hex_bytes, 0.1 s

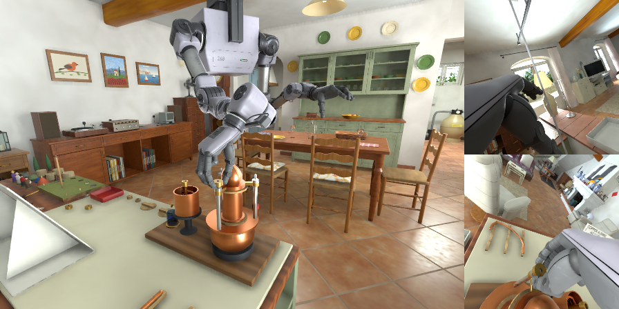R -38 203 532, 0 100 0, -85 0 -52, 19, tips 15 29 124, 22 64 125, 5 63 125, -12 41 58, -27 39 53. L 406 41 923, 9 71 -70, -47 65 59, 96, tips 15 12 123, 26 -105 124, 5 -106 125, -16 -106 122, -40 -102 103. Base. Camera 467, 0 25 97, 100 1 0

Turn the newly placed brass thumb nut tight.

8038057FE7FB807996CAB800800800800800800800800800800800800800800800800800800800800800000800800800800800800800800800800800800800800800800800800
